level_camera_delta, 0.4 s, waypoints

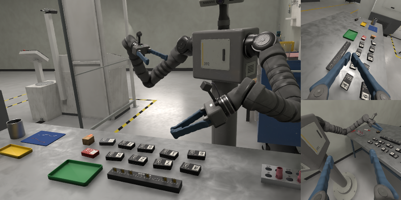R 23 162 1298, 62 36 -70, -76 3 -65, 124. L 57 323 694, -87 48 10, 9 -4 100, 2. Camera 475, -2 29 96, 100 7 0

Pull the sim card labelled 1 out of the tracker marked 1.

R500500500500500500500 L400572459494493484504
